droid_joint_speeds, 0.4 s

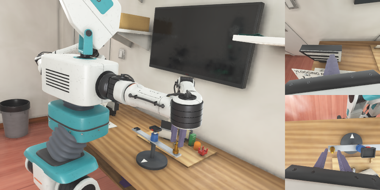R joints 83 105 -77 136 -84 93 -126, 256 -409 172, 0 0 -100, 38 92 0, 40. L joints 81 71 -54 125 -110 89 48, 507 318 330, 67 2 -74, 0 -100 -3, 0. Torso joints 337. Base. Camera -539 -774 600, 78 57 -26, 60 -79 9

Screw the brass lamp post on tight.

[-0.11, 0.01, -0.13, 0.01, -0.15, -0.19, 0.00, 0.69, 0.00, 0.00, 0.00, 0.00, 0.00, 0.00, 0.00, 1.00, 0.000, 0.000, 0.000, 0.000]
